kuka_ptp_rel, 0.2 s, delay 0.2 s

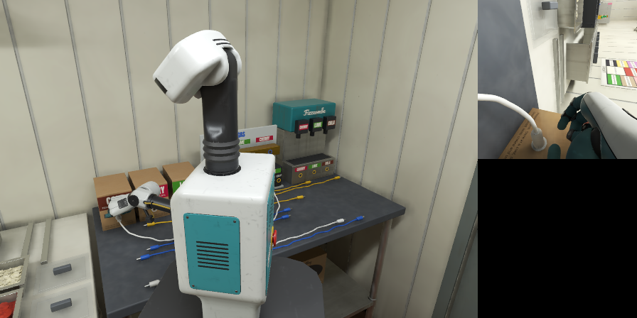R joints 18 35 78 39 -38 -71, 588 -519 79, 52 -56 -64, 73 69 -1, 11, tips 18 28 107, 17 66 108, 6 44 73, -10 39 63, -22 40 56. Torso joints 390. Base. Camera -130 497 753, 18 -92 -35, -98 -19 0

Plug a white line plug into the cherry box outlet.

PTP_REL {A1 -3.75, A2 4.60, A3 4.69, A4 9.59, A5 -1.68, A6 -6.23}
GRIP(11.2)
